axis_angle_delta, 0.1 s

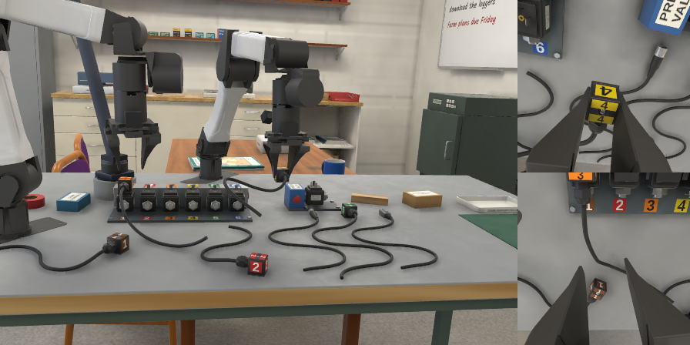R 205 -135 130, 0 3 -100, 60 80 2, 41. L 410 99 105, 6 -3 -100, 75 66 2, 27. Camera 904 -769 331, -52 82 -22, 84 54 4

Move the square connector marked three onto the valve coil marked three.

right position: -3.8 2.9 0.0; rotation: -0.03 0.01 -1.00 7.8
left gripper: 1.7
